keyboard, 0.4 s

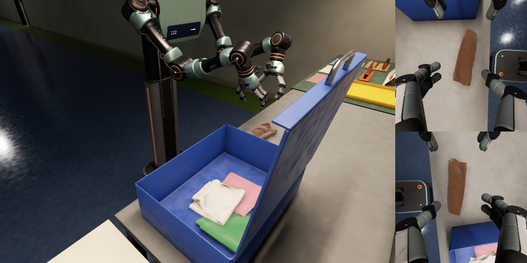R 238 422 901, 35 92 20, 71 -11 -70, 76, tips 0 -47 145, 12 46 147, -12 46 147. L 322 422 987, -19 91 -36, -73 11 67, 76, tips 0 47 146, 12 -46 147, -12 -46 147. Base. Camera 1458, 0 54 84, 100 0 0

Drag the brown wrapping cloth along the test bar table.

R> d2 w2 L> d2 w2 B -13 69 -6.0
